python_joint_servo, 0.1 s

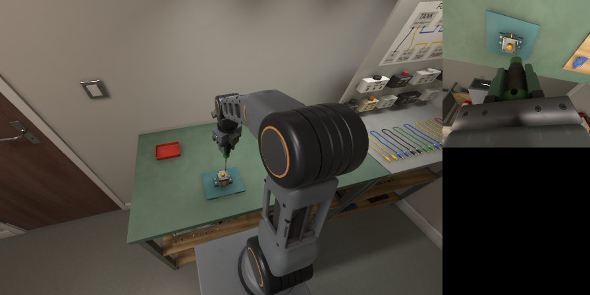R joints -1 7 113 0 60 -22, 445 9 233, 0 0 -100, 39 -92 0, 31. Torso joints 567. Base. Head -15 47. Camera 16 146 715, 66 -18 -73, -26 -97 0
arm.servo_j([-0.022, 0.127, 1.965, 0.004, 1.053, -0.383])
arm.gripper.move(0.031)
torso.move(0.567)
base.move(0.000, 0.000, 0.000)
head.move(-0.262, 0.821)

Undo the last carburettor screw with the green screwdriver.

arm.servo_j([-0.023, 0.134, 1.965, 0.001, 1.047, -0.904])
arm.gripper.move(0.023)
